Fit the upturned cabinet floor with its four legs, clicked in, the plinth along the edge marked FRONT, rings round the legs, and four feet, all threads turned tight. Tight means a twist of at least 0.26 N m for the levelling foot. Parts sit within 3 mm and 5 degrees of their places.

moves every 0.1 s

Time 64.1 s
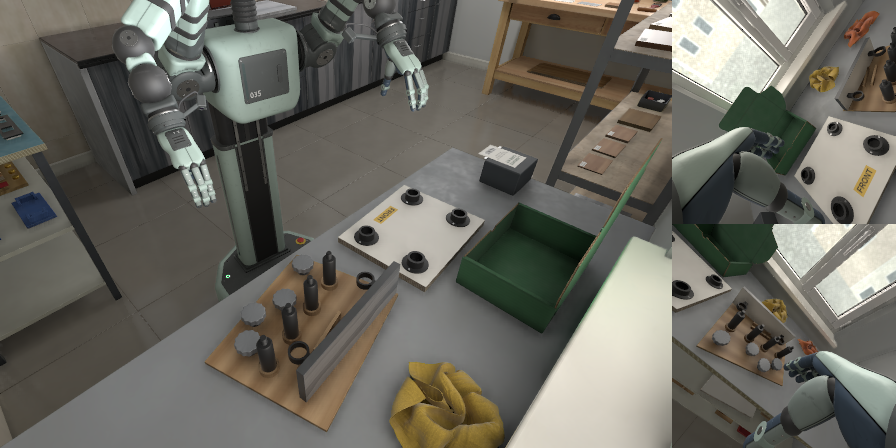C540 R434609407499600499561500421080t513490603i518589604m503590605r489590602e430524479 L536587459499600499440500580081t513510603i518411604m503411605r489410602e524528547

R499499501 L499499501
L496495501500502500500
L490488500500506500500
L482479498500510500500
L475471497500514500500
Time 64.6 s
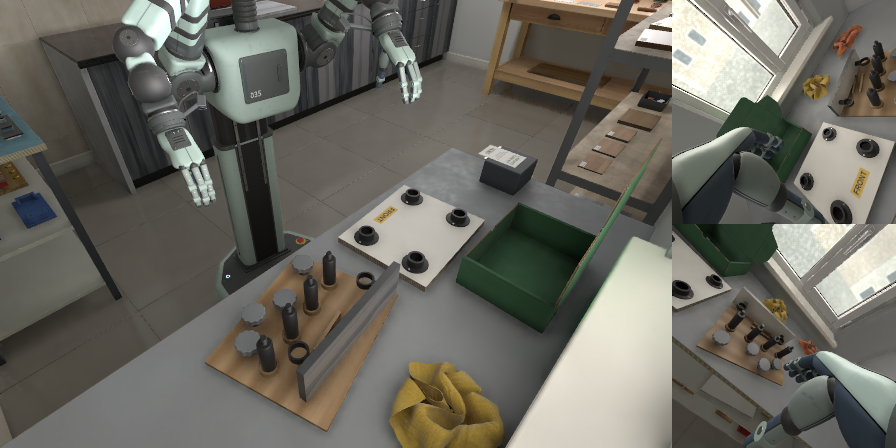C540 R434609407499600499561500421080t513490603i518589604m503590605r489590602e430524479 L532582458499600500447500585081t513510603i518411604m503411605r489410602e523527548

L472466497500516500500
R500500501 L472466497500516500500
L475470497500515500500
L479475497500513500500
L484480498500510500500
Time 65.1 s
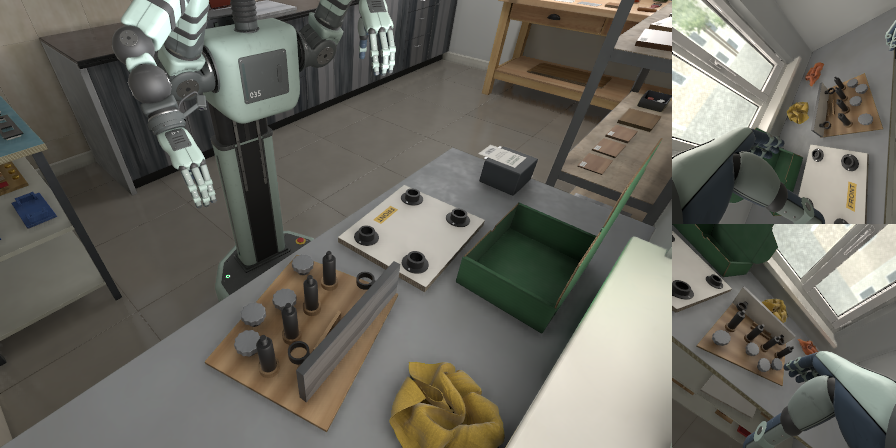C540 R434609407499600499561500421080t513490603i518589604m503590605r489590602e430524479 L518565456500600500474500596081t513510603i518411604m503411605r489410602e517523549

L488485499500507500500
L492490500500504500500
hold
L499499502
hold
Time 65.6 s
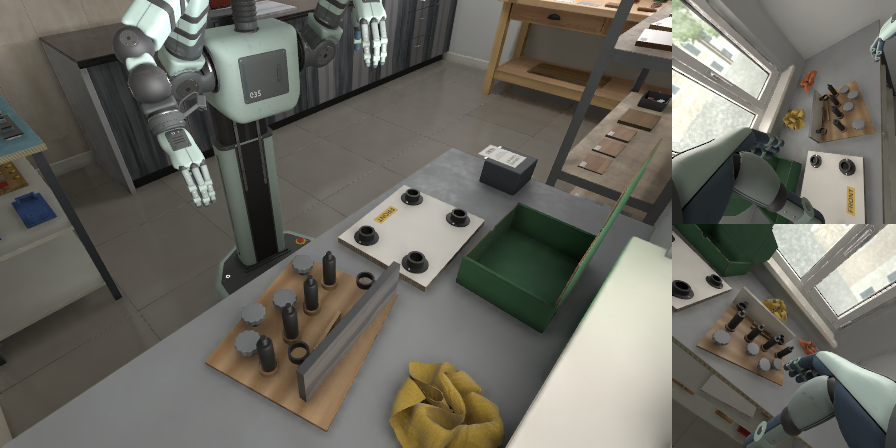C540 R434609407499600499561500421080t513490603i518589604m503590605r489590602e430524479 L515562456500600500479500598081t513510603i518411604m503411605r489410602e514522549

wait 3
L499499502
hold
hold
L500500502
B500500503
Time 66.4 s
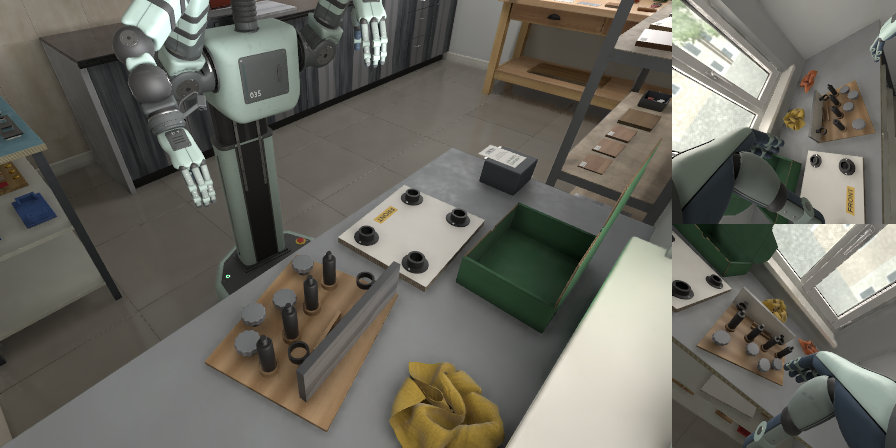C540 R434609407499600499561500421080t513490603i518589604m503590605r489590602e430524479 L515562456500600500479500598081t513510603i518411604m503411605r489410602e514522549

B501499511
B502498522
B504497533
B505497544
B506496554
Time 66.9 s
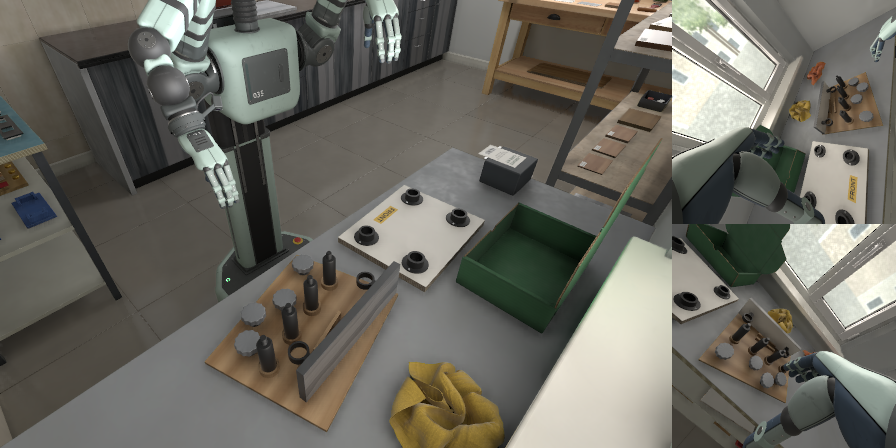C540 R447609406499600499568500427080t513490603i518589604m503590605r489590602e437524477 L523562462500600500470500595081t513510603i518411604m503411605r489410602e514522555

B507495562
B507495568
B508495572
B508494576
B509494579
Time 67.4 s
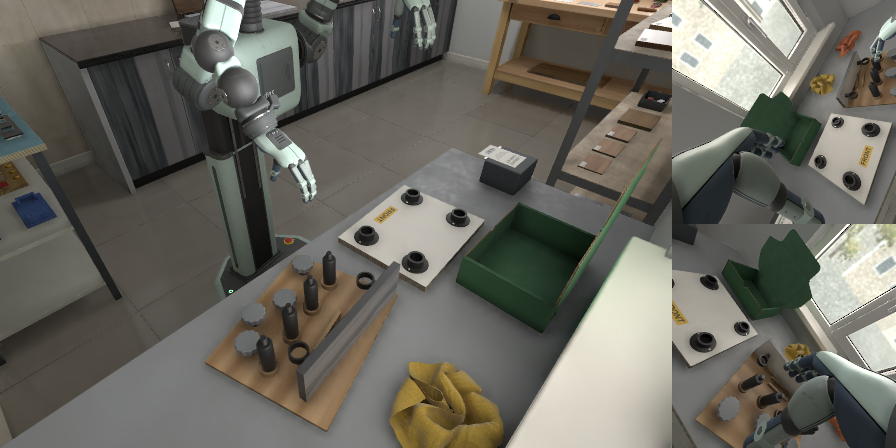C540 R484609409500600499584500446080t513490603i518589604m503590605r489590602e455524476 L542562483500600500446500584081t513510603i518411604m503411605r489410602e510522571

B508494579
R499499501 B508494578
B508494576
B508495572
B507495566
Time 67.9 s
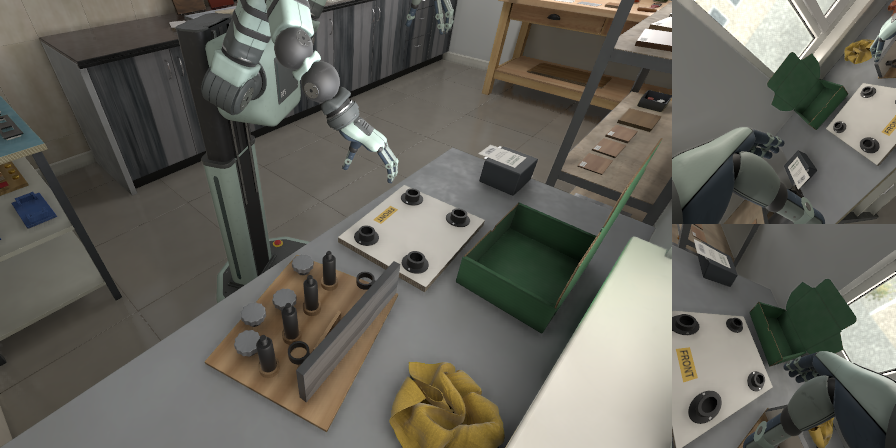C540 R521609424500600499596500472080t513490603i518589604m503590605r489590602e475524480 L557562512500600500425500566081t513510603i518411604m503411605r489410602e501522586

B507495559
B506496550
B504497541
B503498531
B502498520
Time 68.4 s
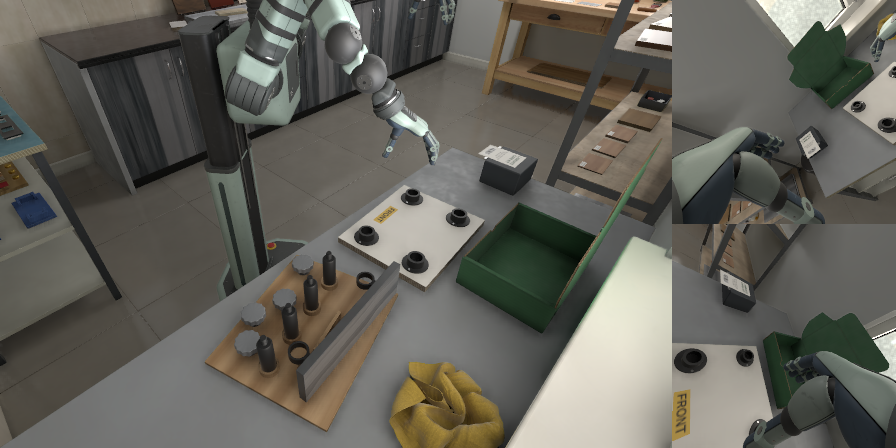C540 R542609438500600499599500490080t513490603i518589604m503590605r489590602e487524485 L562562531500600500414500551081t513510603i518411604m503411605r489410602e493522594

hold
hold
hold
hold
hold
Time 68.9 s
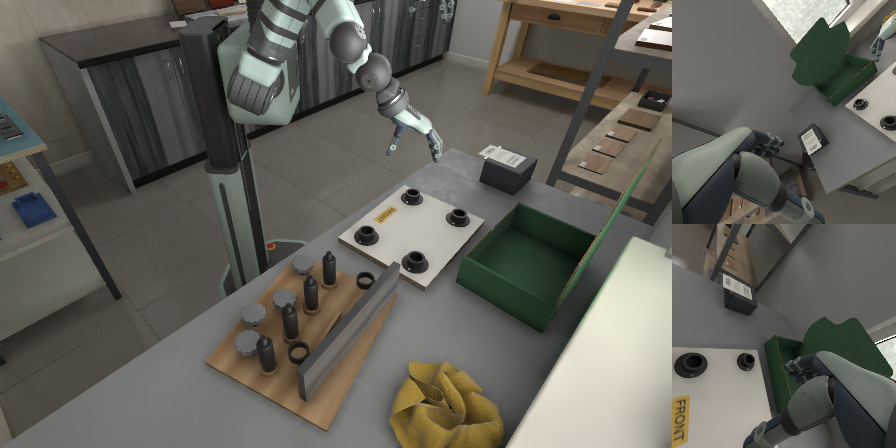C540 R544609439500600499600500491080t513490603i518589604m503590605r489590602e487524485 L561562532500600500413500550081t513510603i518411604m503411605r489410602e492522595

hold
Rr500499500
Ri501500500r500485501
Ri502500500m501500500r501459492
Rm502500500r502447467
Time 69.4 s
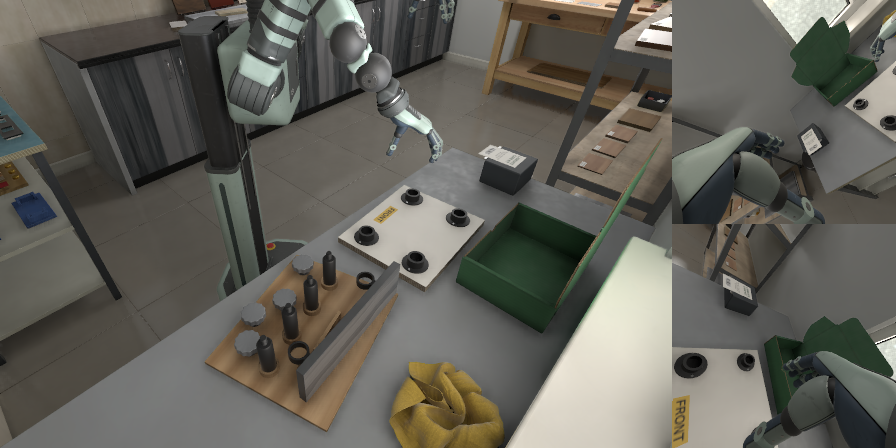C540 R544609439500600499600500491080t513490603i519589604m504590605r490571603e487524485 L562562532500600500413500550081t513510603i518411604m503411605r489410602e492522595

Rr502463457
Rr502485466
hold
Rr500499494
R498498500t500501500i500496501m500499500r500500496
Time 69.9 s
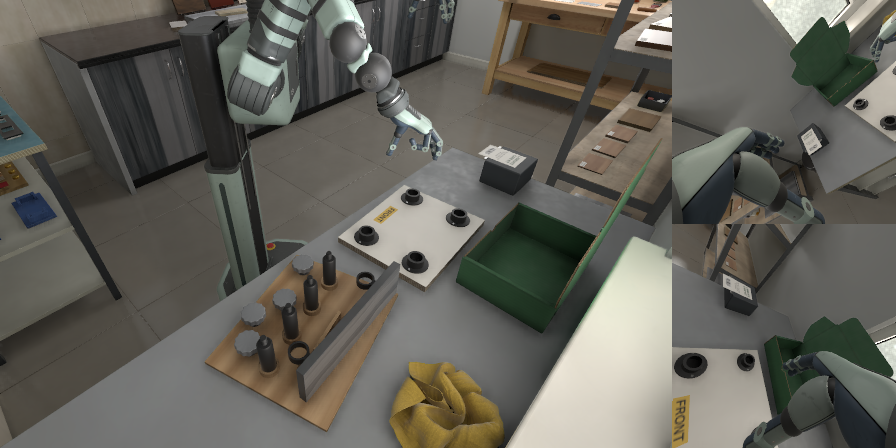C540 R544609440500600499600500491080t513489603i520589604m505590605r492533559e487524485 L562562532500600500413500550081t513510603i518411604m503411605r489410602e492522595

R495493495500501500500t500504501i500493501m500495500
R490487488500502500500t500508501i500490501m500492500
R482486476500503500500t500510501i500490500m500490500
R474490465500503500500t500511500i500489500m500489500
R470495459500503500500t500511500i500491500m500489500e495497472
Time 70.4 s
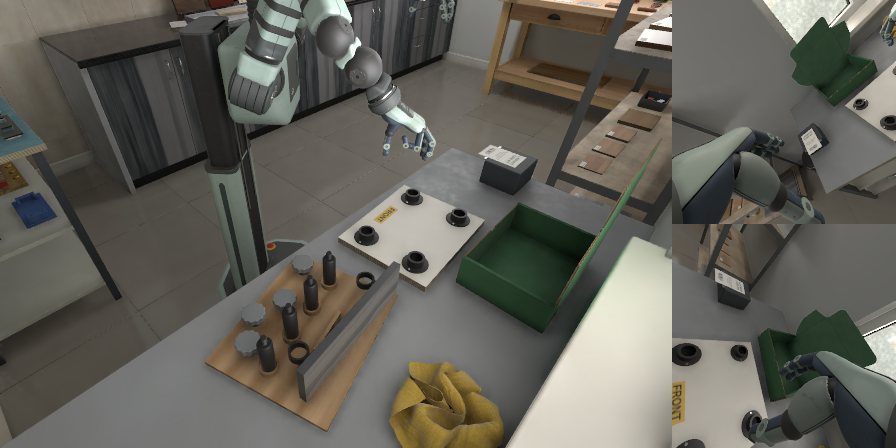C540 R537604430500600499599500488063t513501605i520575605m505578605r492534556e483521479 L562562533500600500413500550081t513510603i518411604m503411605r489410602e492522595

R468498458500503500500t500505500i500496500m500495500e500501472
R466500458500503500500t500505500i500497500m500495500e502504471
R465500461500503500500t500505500m500498500e500505471
R462499463500503500500t500515499i500493499m500494499r500500498e494503471
R459499465500504500500t500501500i501500500m500498500r500500499e495504471
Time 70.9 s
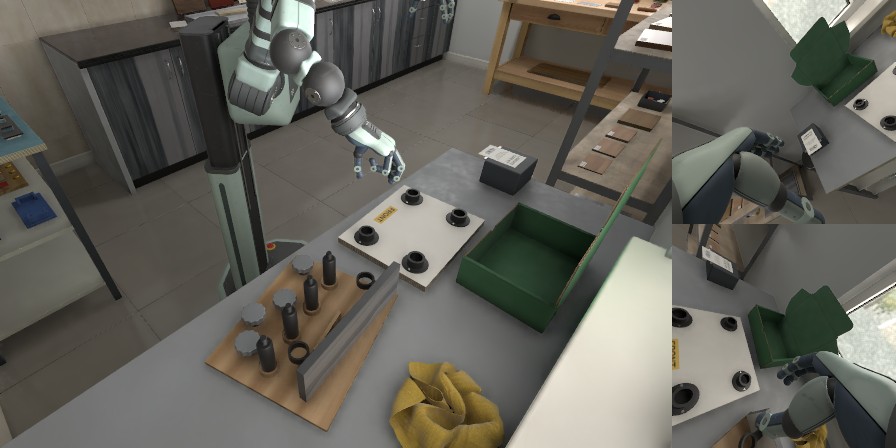C540 R518604408500600500598500482044t513512604i520568605m505570605r492534555e481522464 L562562532500600500413500550081t513510603i518411604m503411605r489410602e492522595

R458503468499504500500t500498500e494505472
R458510472500504500500i500503500r500500501e496508471
R466523478500505500500e503514468
R475537484500505500500e507518468
R485543491500504500500
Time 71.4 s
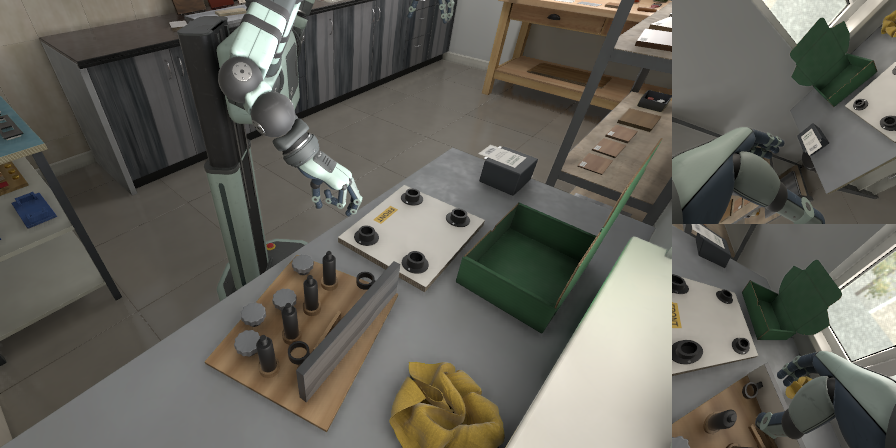C540 R500614394500600500597500474046t513510604i520569605m505569605r492534556e480528447 L561562532500600500413500550081t513510603i518411604m503411605r489410602e492522595

R491542496500503500500
R495535499
R497528501499501500500
R498520502
R499513502500501500500
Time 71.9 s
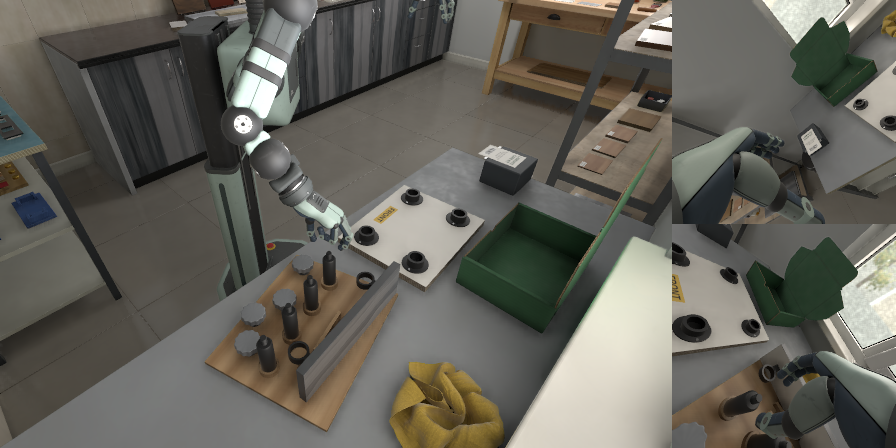C540 R497632392500600500596500471046t513510604i520569605m505569605r492534556e482536437 L562562532500600501413500550081t513510603i518411604m503411605r489410602e492522595

R499506501
hold
R499499501
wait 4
R499498502
hold
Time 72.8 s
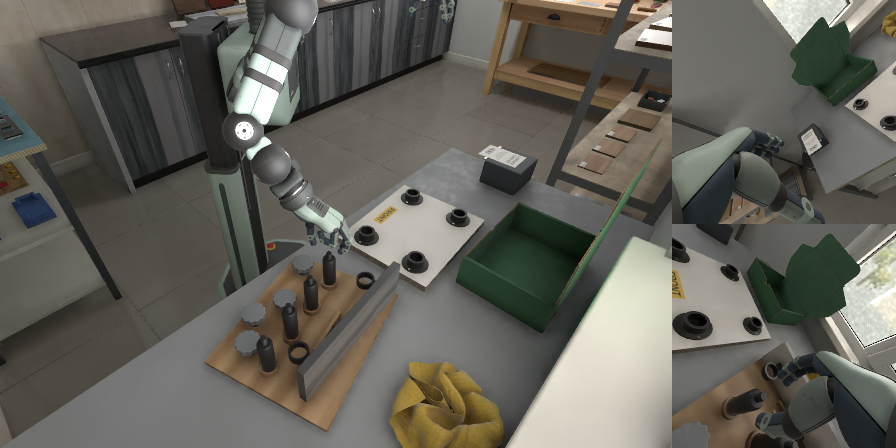C540 R497634393500600500596500470046t513510604i520569605m505569605r492534556e482537436 L562562532500600501413500550081t513510603i518411604m503411605r489410602e492522595

hold
hold
R499508502t500504500i500497500m500497500
R500518503t500506500i500495500m500495500
R500524503i500495500m500495500
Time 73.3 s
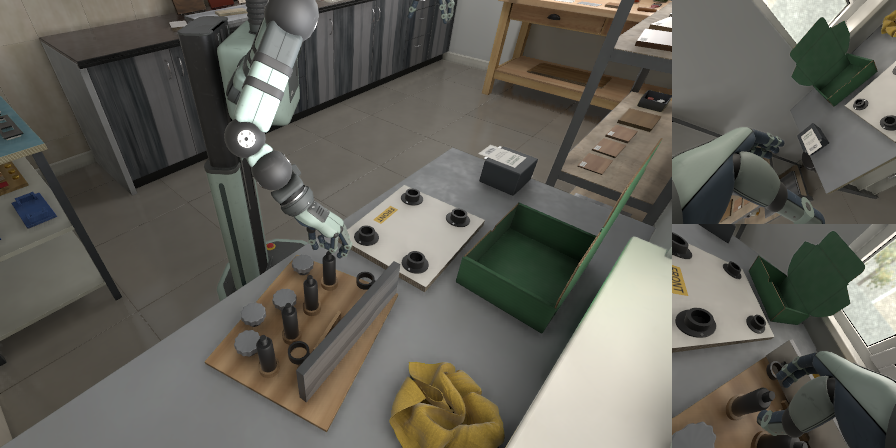C540 R497639393500600500596500471039t513514604i520565605m505566605r492534556e482539434 L562562532500600500413500550081t513510603i518411604m503411605r489410602e492522595

R500526503t500505500i500495500m500495500
R499522502t500504500i500496500m500495500
R498515502t500504500i500496500m500495500
R499507501t500504500i500496500m500495500
R499501501t500504500i500496500m500495500
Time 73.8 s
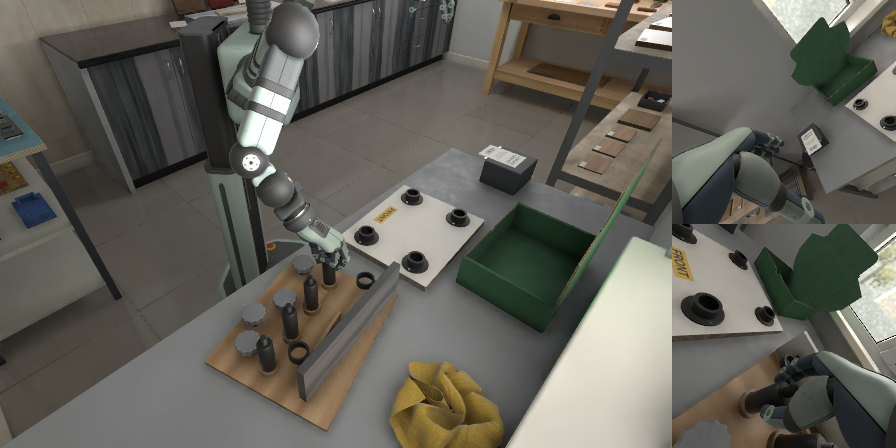C540 R497648393500600500596500471026t513519605i520559605m505558605r492534556e483545428 L562562532500600501413500550081t513510603i518411604m503411605r489410602e492522595

Rt500504500i500496500m500495500
R499498501t500502500i500496500m500499500
R499498501t500499500i500496500
Rt500503499i500499500m500498499
Rt500509498i500499499m500495498r500500499
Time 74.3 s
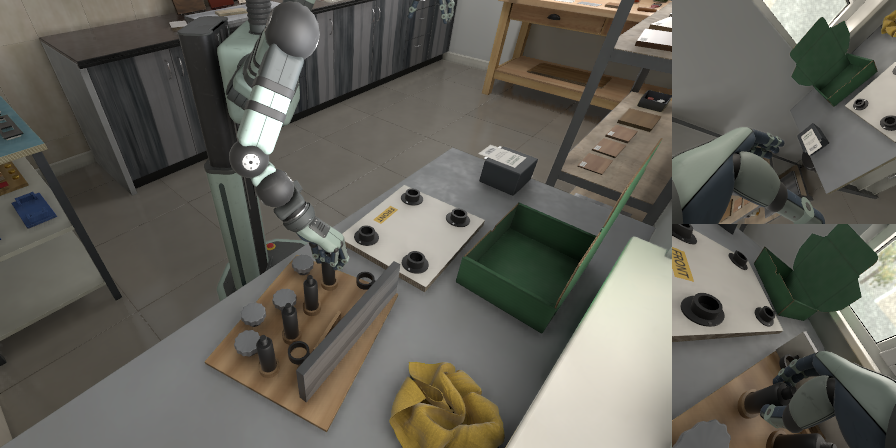C540 R497648394500600500596500471024t513520605i520556605m505556605r492534556e483545428 L562562532500600501413500550081t513510603i518411604m503411605r489410602e492522595

Rt501512497i499498499m500494498r500500497
R499497501i499497499
R499490501i499496499
R500481502500498500500t500509498r500500498
R506473506500493500500r500500498
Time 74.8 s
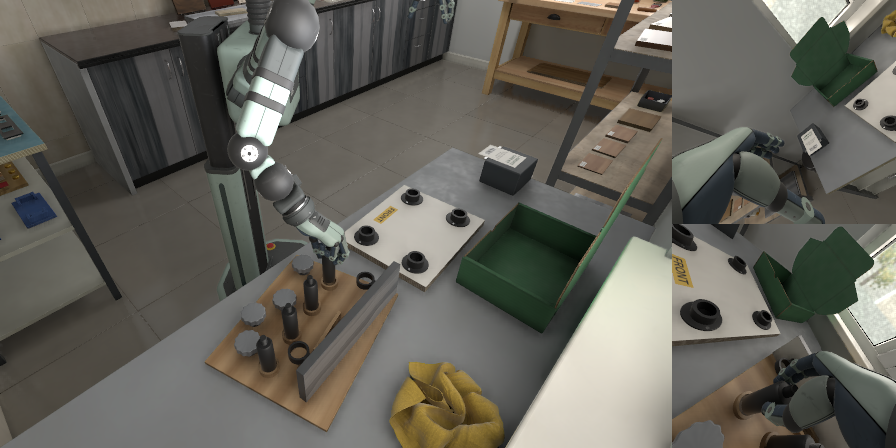C540 R498642394500600500596500473022t513522604i520556605m505556605r492534552e483542430 L562562532500600501413500550081t513510603i518411604m503411605r489410602e492522595

R514470511500489500500m500494498r500500498
R526473518500487500500r500500498
R537478525500486500500r500500498
R543484529500488500500t500510498r500500498
R545489530500490500500e523497528
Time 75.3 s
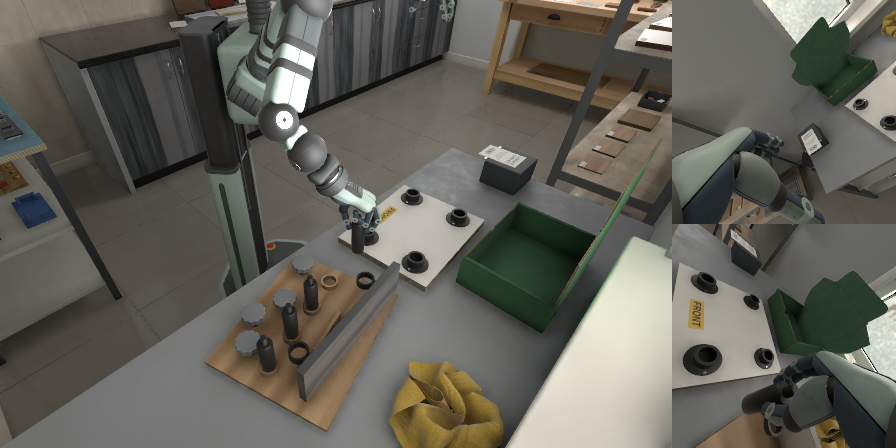C540 R516631405500600500600500495022t513522604i520556605m505556605r492534549e488535443 L562562532500600501413500550081t513510603i518411604m503411605r489410602e492522595

R545493531500491499500e523501527
R544496530500492499500i500495499r500501499
R544498530500492500500t500511497m500493498
R544499530500492500500
R545499531500492499500r499501499
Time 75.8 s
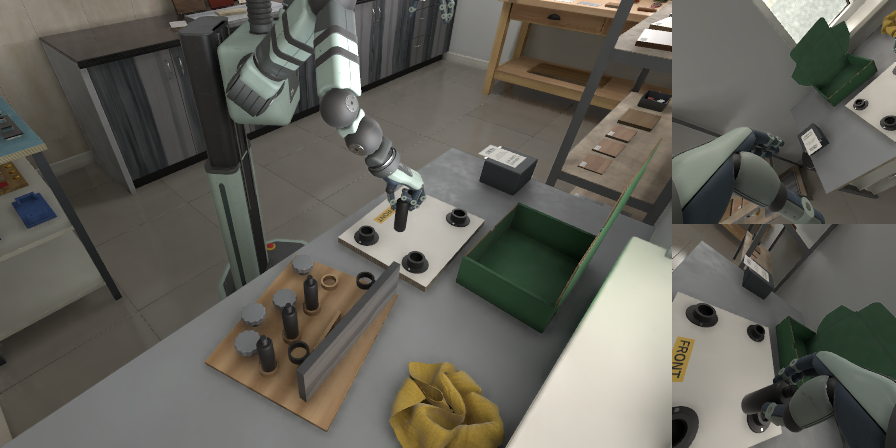C540 R540630421500600500599500511022t513522604i520556605m505556605r492535548e499536457 L562562532500600501413500550081t513510603i518411604m503411605r489410602e492522595

R544499530500492499500
R543500530500492500500
R544500530500493500500
R544501530500493499500
R544502530500492499500
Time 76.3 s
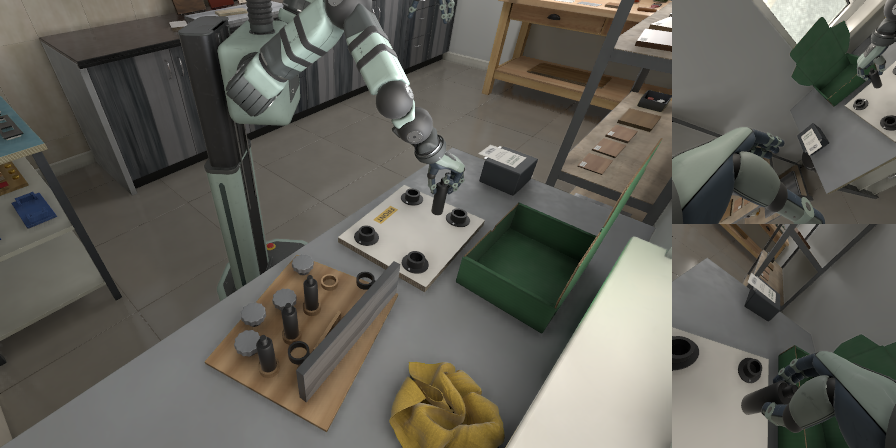C540 R565630436500600500597500525022t513522604i520556605m505556605r491535547e507541466 L562562532500600501413500550081t513510603i518411604m503411605r489410602e492522595

R540504527500491500500
R535505524500490500500
R525507517500490499500
R515508511500491499500
R507508505500494499500
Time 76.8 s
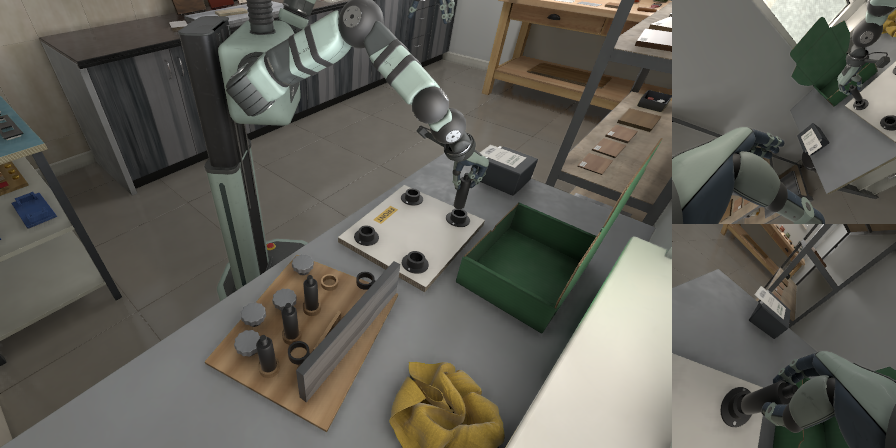C540 R580634446500600500591500541022t513522604i520556605m505556605r491535547e513550466 L562562532500600500413500550081t513510603i518411604m503411605r489410602e492522595

R501506502500497499500
R499503501
R499500501500499500500
R499499501
hold
hold
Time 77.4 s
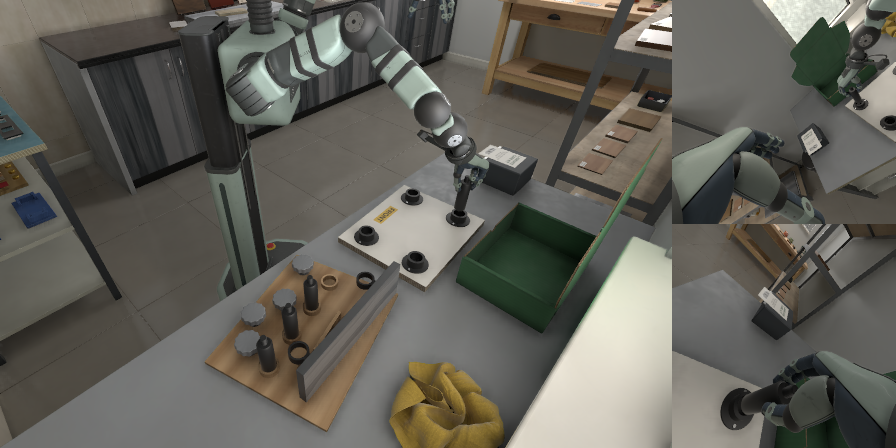C540 R580636446500600500590500543022t513522604i520556605m505556605r491535547e514552464 L562562532500600500413500550081t513510603i518411604m503411605r489410602e492522595

hold
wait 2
R501503501500500501500
R502506501
R501506500
R500504500
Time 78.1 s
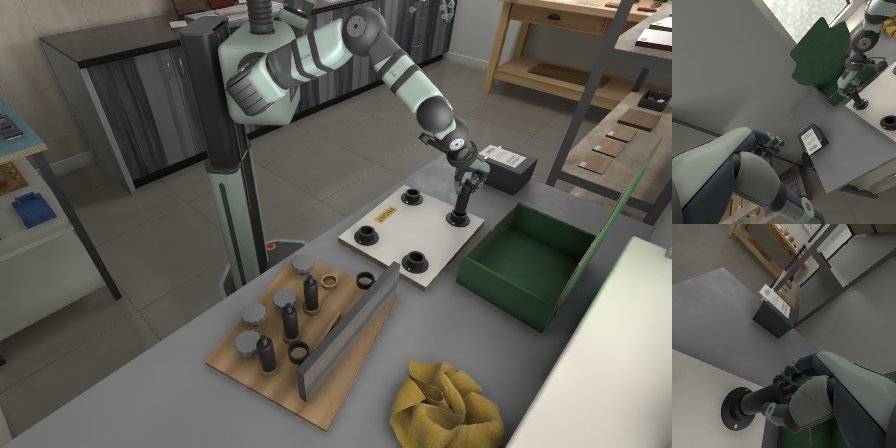C540 R581638446499600500590501543022t513522604i520556605m505556605r491535547e515554464 L562562532500600500413500550081t513510603i518411604m503411605r489410602e492522595

R499504501
R499505501
R499505501
R499505501
R499503501
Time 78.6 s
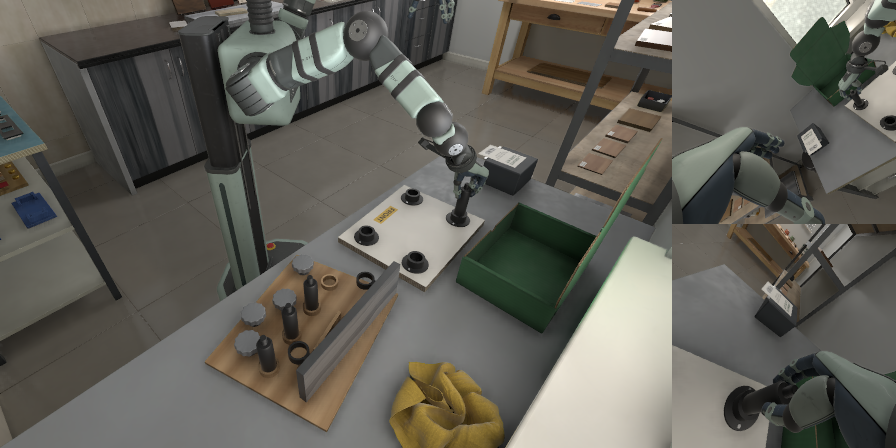C540 R581641446499600500590501543022t513522604i520556605m505556605r491535547e516555463 L562562532500600500413500550081t513510603i518411604m503411605r489410602e492522595

hold
hold
R498504500t501513497i499494499m500492497r500501500
R499508500t502518495i499492498m499490496
R499511501m499489496
R499511501t501519494i498491497
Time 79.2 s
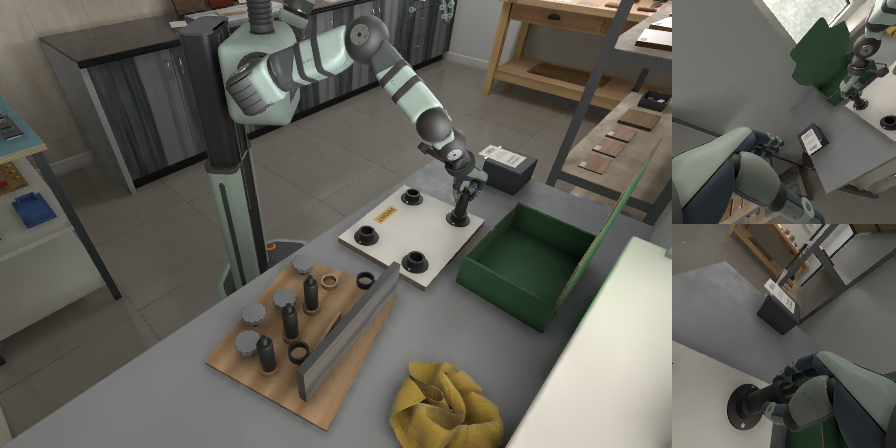C540 R581644446499600500590501543021t514522604i520555605m505556605r491536547e517557463 L562562532500600500413500550081t513510603i518411604m503411605r489410602e492522595

R498512500t501520494i498490497m500489496
R499515500t501521493m500489496
R499516500
Rt501522493
R498511499
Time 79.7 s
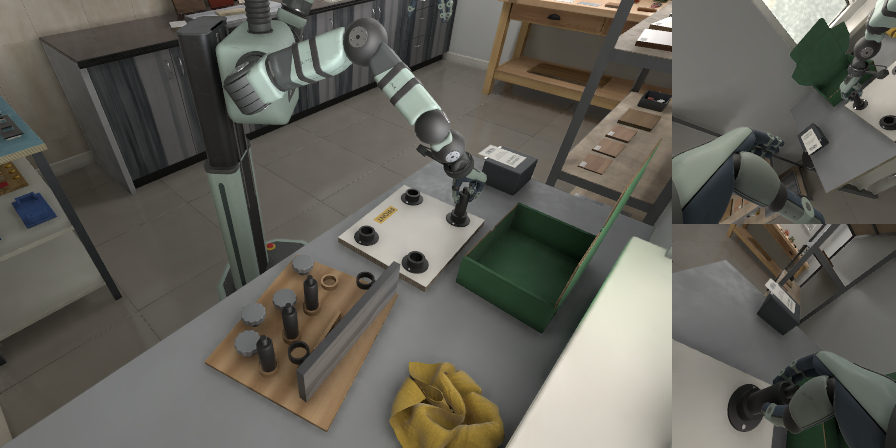C540 R581645446501600499590500543020t513521604i520554604m505554604r491536547e517559462 L561561533500600500413500550081t513510603i518411604m503411605r489410602e493522595

R498505499
R498502499
R498499500
R498499500
hold
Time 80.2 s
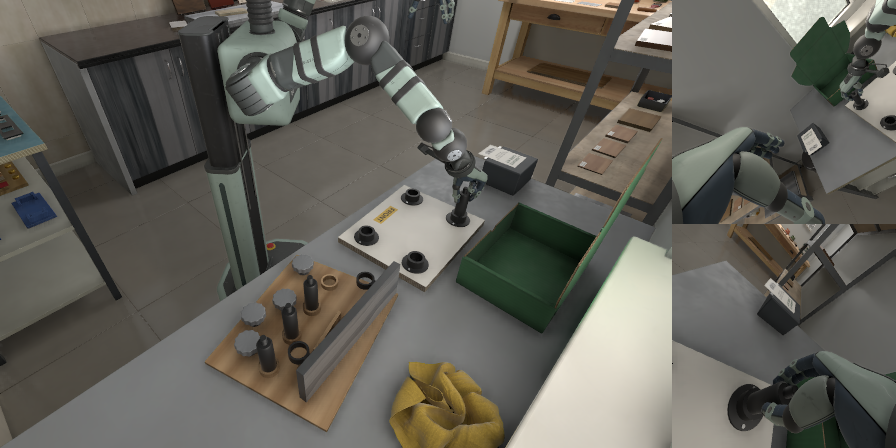C540 R581644446499600500590501543020t513521604i520554605m505555605r491536547e517558463 L562562532500600500413500550081t513510603i518411604m503411605r489410602e492522595

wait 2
Rt501517495i499493498m500492497
R499501500t500506499i500498499m500497499
R499500500t500499500i500501500m500501500
hold
R499498500t500499500i500501500m500501500
R499495500
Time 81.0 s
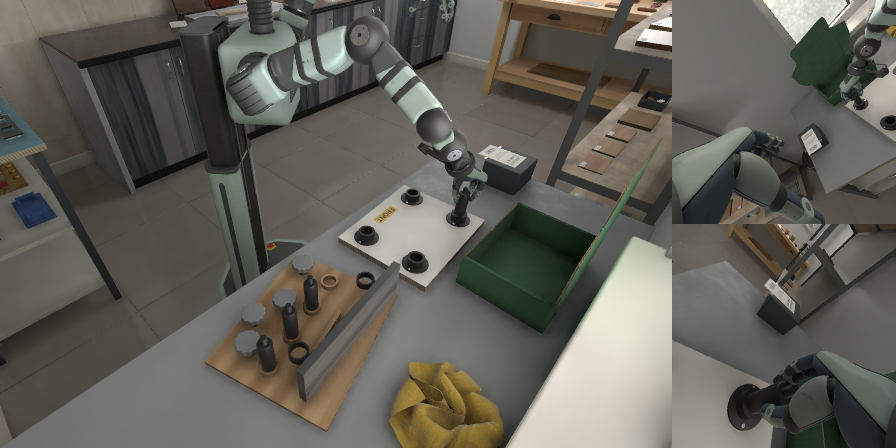C540 R581644446499600500590501543025t514519605i520557605m505557605r491536547e517557463 L562562532500600500413500550081t513510603i518411604m503411605r489410602e492522595

R498485500t500497500i500503500m500503500
R497474500500501500500t499494500i500507500m500507500r500499502e496489505
R491465495500506500500t499492500i500510500m500510500r500499504
R482461488500512500500t499492500i500509500m500509500r500499504
R466472476500515500500t500495500r500499505
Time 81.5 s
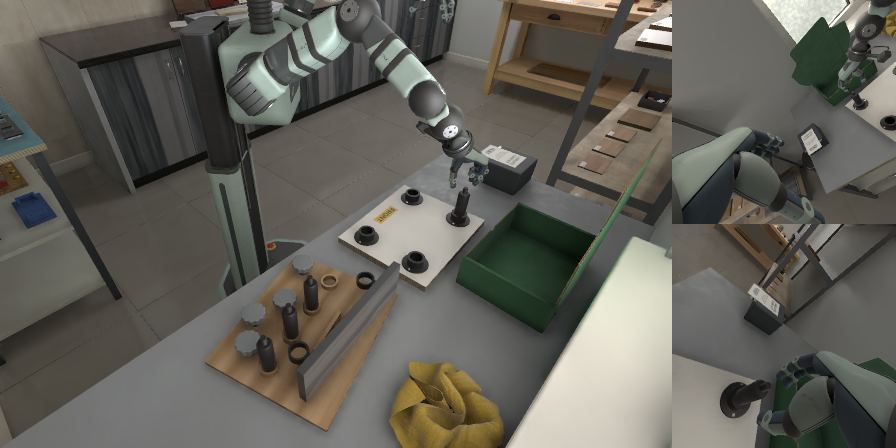C540 R578631443499600500594501535042t513512605i520566605m505566605r491535550e512548466 L562562532500600500413500550081t513510603i518411604m503411605r489410602e492522595

R452487466500516500500m501503500
R446496460500516500500r501499504
R445499458499516500500
R446500459499516501500
R446499460500516501500
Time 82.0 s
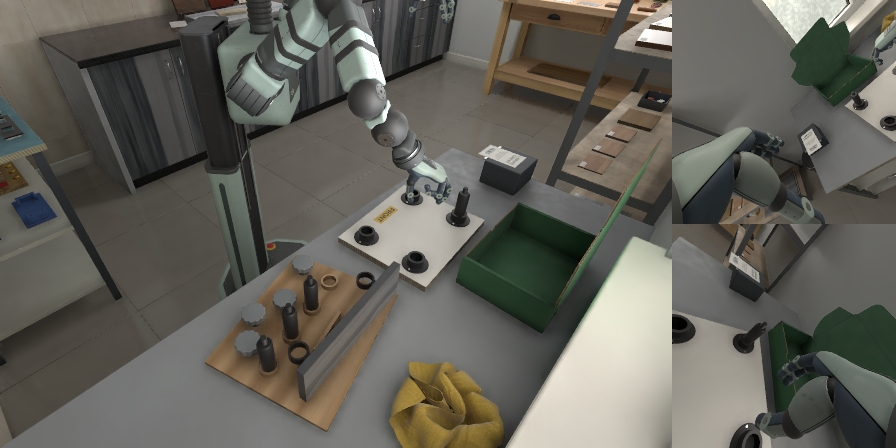C540 R550628422499600500600501506047t513509605i520569605m506569605r492534555e502537462 L562562532500600501413500550081t513510603i518411604m503411605r489410602e492522595

R446499460500516500500
R446499460499516500500e484495478
R445499460499515500500e484497476
R446499460500514500500
R446500460500512500500
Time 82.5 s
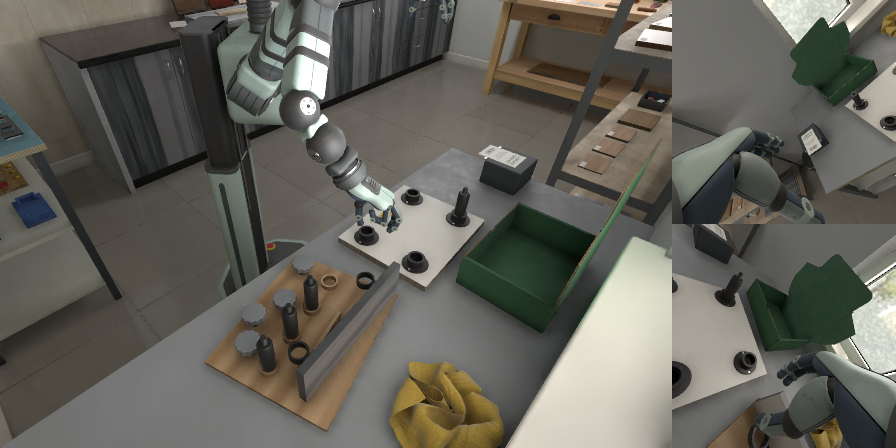C540 R519628398500600500597500475047t513509605i520569605m506569605r492534556e492534449 L562562532500600500413500550081t513510603i518411604m503411605r489410602e492522595

R446500460500511500500
R447501461500512500500
R451503464499513500500
R457505469499514501500
R465506475500514500500
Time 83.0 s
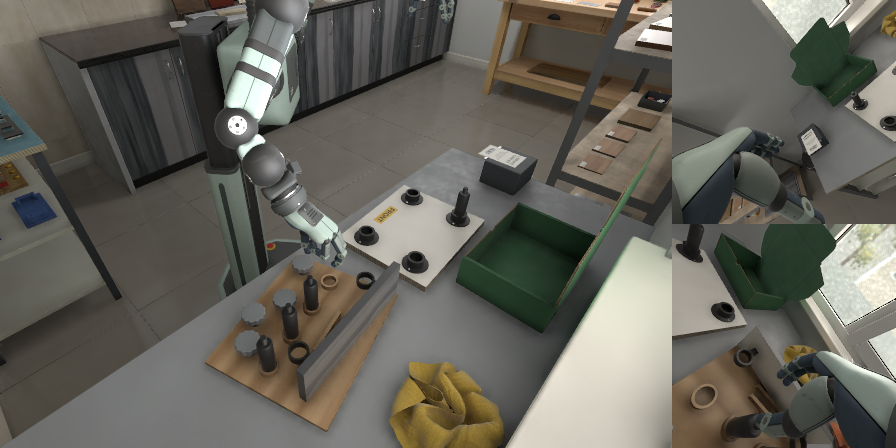C540 R493630379500600500588500453047t513509605i520569605m506569605r492534556e479536434 L561562532500600501413500550081t513510603i518411604m503411605r489410602e492522595

R477506485500512500500
R488506492499510500500
R495507498499507500500
R498507501500504500500
R499504501
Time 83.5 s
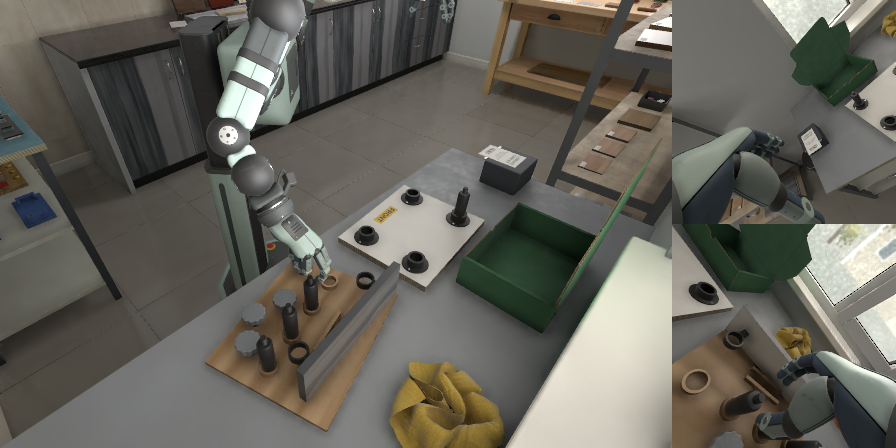C540 R488634376500600500581500441047t513509605i520569605m506569605r492534556e477538431 L562562532500600500413500550081t513510603i518411604m503411605r489410602e493522595

hold
hold
R499499501
R499500501t500502500i500498500m500498500
R499508502t500505500i500495500m500495500
R500517503t500505500m500495500
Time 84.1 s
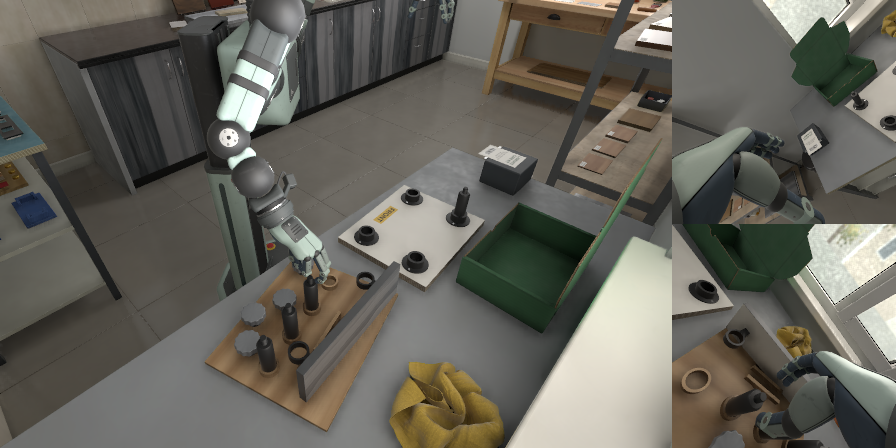C540 R488635376500600500581500441043t513511605i520567605m506567605r492534556e477539430 L562562532500600500413500550081t513510603i518411604m503411605r489410602e492522595

R500525503t500505500i500495500m500495500
R499527502t500504500i500496500m500495500
R499522502t500504500i500496500m500495500
R499515502t500504500i500496500m500495500
R499507502t500504500i500496500m500495500
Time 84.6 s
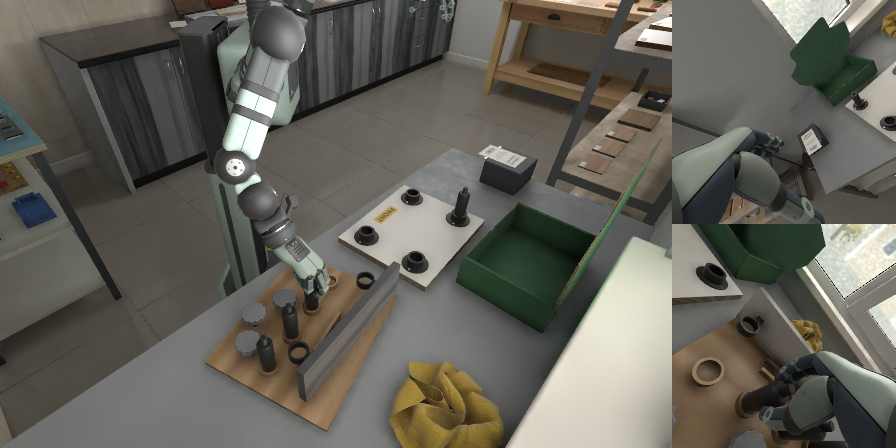C540 R489647376500600500581500441031t513517605i520560605m506560605r492534556e477546424 L562562532500600501413500550081t513510603i518411604m503411605r489410602e492522595

Rt500505500i500496500m500495500
R499498501t500505500i500496500m500494500
Rt499500500i500496501m500499500
Rt500504499i500499500m500498499
Rt500510498i499498499m499496498r500500498
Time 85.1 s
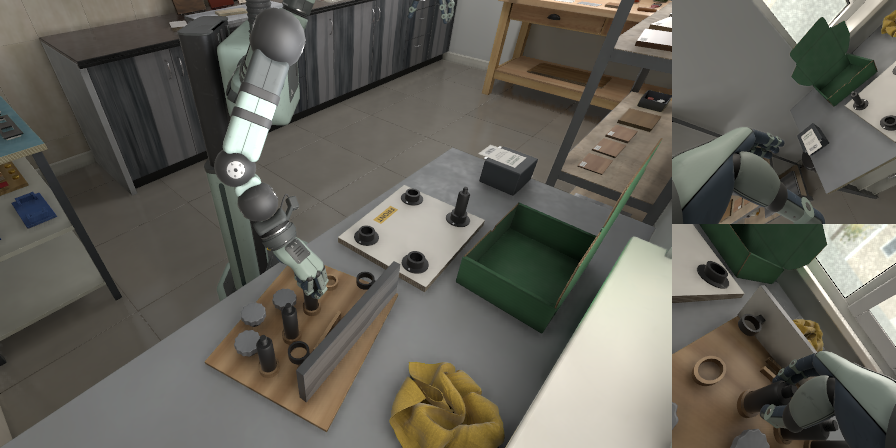C540 R488648376500600500581500441024t513519605i520556606m506556606r492534556e477546424 L562562532500600500413500550081t513510603i518411604m503411605r489410602e492522595

R499498501t501515496i499496498m499494497
Ri499495498r500500497
Rt501514496i499493498m500492497
Rt501513497r500500498
R499494501r500500498
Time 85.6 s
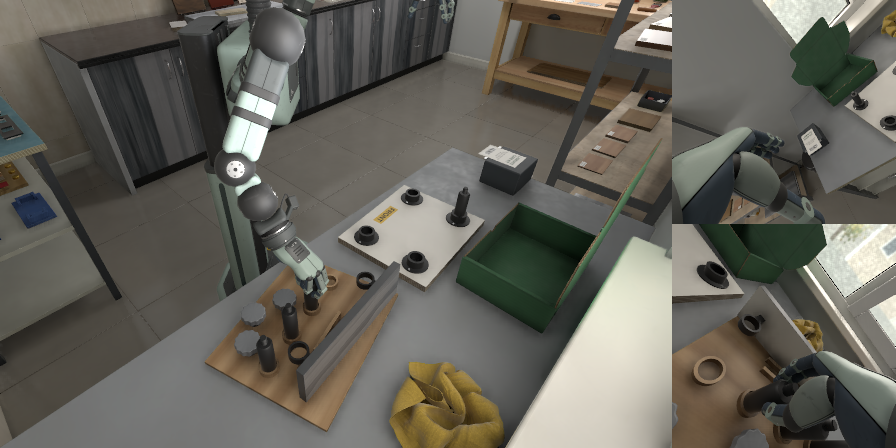C540 R488648376500600500581500441021t513522604i520556605m505555605r492534552e477546424 L562562532500600501413500550081t513510603i518411604m503411605r489410602e492522595

R499486501500499500500r500500498
R501479503500496500500
R503475505500491500500i499494499m500493498r500500498
R509473511500486500500
R519473520500482500500
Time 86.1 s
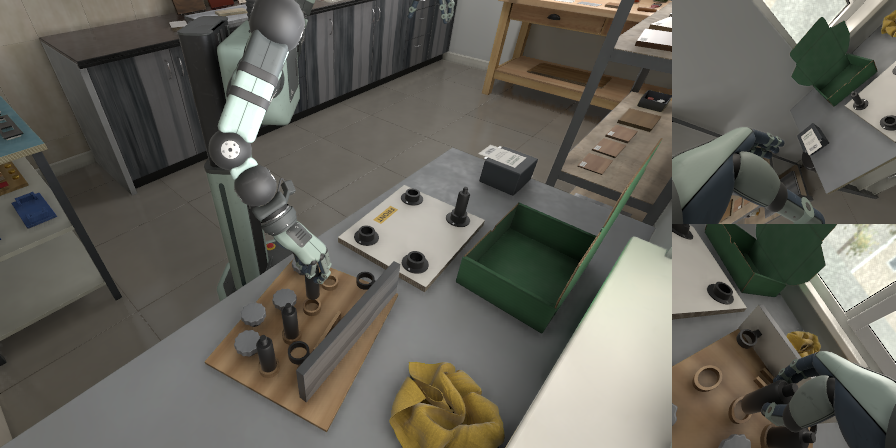C540 R490637378500600500588500452022t513521605i520556605m505555605r492534549e477540428 L562562532500600501413500550081t513510603i518411604m503411605r489410602e492522595

R529477531500481500500r499501498
R538483540500481500500
R543490545500482500500
R545495547500482500500
R543498548500482500500r500501499e525499527
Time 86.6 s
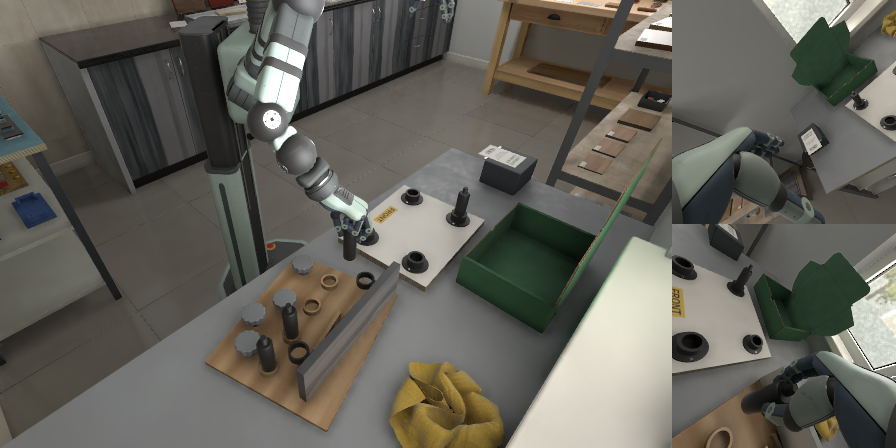C540 R511630398499600500599501484021t513521605i520556605m505555606r491535547e486534442 L562562532500600500413500550081t513510603i518411604m503411605r489410602e492522595

R542499549501482499500e524500528
R539499550501482499500
R538499552500481500500
R535499553500481500500
R533499555500481499500
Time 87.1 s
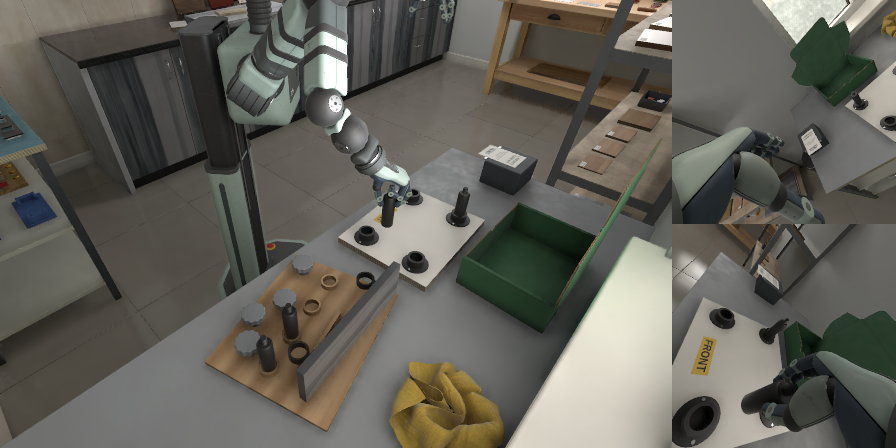C540 R533630425499600500598501519021t513521605i520556605m505555606r491536547e497534458 L562562532500600501413500550081t513510603i518411604m503411605r489410602e492522595

R530499556500481499500
R528499558500481500500
R525500556501483500500e513506532
R523501555501485500500
R520503549500486500500
